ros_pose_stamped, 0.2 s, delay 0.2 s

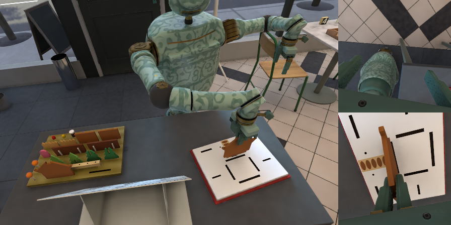R 541 -37 130, 0 0 -100, 99 -16 0, 7. L 298 433 200, 0 0 -100, 88 -48 0, 110. Base. Camera 869 -467 763, -67 28 -69, 45 89 -7
right_pose: {position: {x: 0.5414, y: -0.0373, z: 0.1296}, orientation: {x: -0.761, y: -0.648, z: 0.000, w: 0.002}}
right_gripper: {position: 0.0072}
left_pose: {position: {x: 0.2979, y: 0.4333, z: 0.1997}, orientation: {x: -0.860, y: -0.510, z: 0.002, w: 0.001}}
left_gripper: {position: 0.1100}
base: {forward: 0.0000, left: 0.0000, turn_left: 0.000}

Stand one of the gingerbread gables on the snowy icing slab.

right_pose: {position: {x: 0.5412, y: -0.0372, z: 0.1262}, orientation: {x: -0.762, y: -0.647, z: -0.001, w: 0.002}}
right_gripper: {position: 0.0061}
left_pose: {position: {x: 0.2979, y: 0.4331, z: 0.1998}, orientation: {x: -0.860, y: -0.510, z: 0.002, w: 0.001}}
base: {forward: -0.0001, left: 0.0000, turn_left: 0.000}
